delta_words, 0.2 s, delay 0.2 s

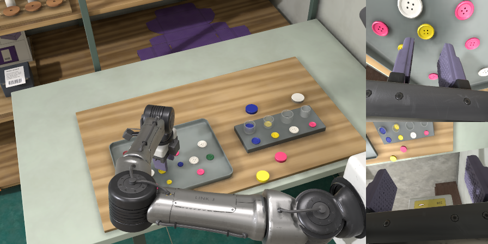R 342 664 1155, 0 100 0, 95 0 32, 94. L -110 1064 898, 1 100 0, 41 0 91, 34. Base. Camera 1949, -4 71 70, 100 5 0

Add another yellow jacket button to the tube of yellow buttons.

R right 0 L left 4 down 15 near 2 tipaway 0 B500500500
